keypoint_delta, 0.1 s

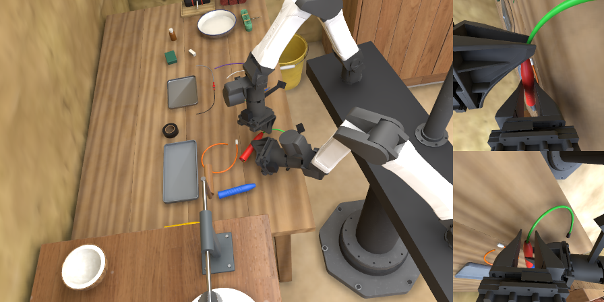R -18 1042 800, -4 96 -28, 71 -17 -68, 26. L -57 1042 740, -86 34 39, 29 94 -18, 21. Camera 1088, -12 81 57, 99 14 0

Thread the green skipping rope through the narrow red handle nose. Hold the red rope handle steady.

R500500500500501500500501500 L500500500497491502503509498
